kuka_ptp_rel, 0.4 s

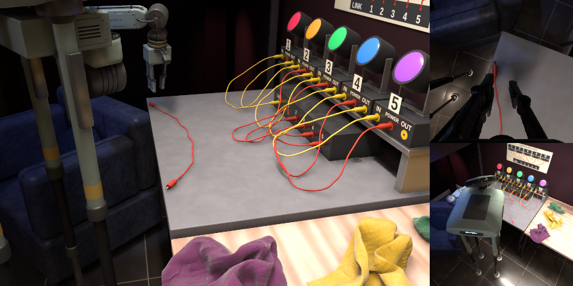R joints -96 103 74 135 -102 -97 -121, 522 178 86, 3 17 -98, 99 -17 0, 26. Torso joints 618. Base. Camera -224 -979 516, 60 67 -44, 75 -66 0

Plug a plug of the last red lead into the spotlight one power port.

PTP_REL {A1 -3.12, A2 -2.18, A3 2.89, A4 2.63, A5 3.66, A6 1.31, A7 -0.87}
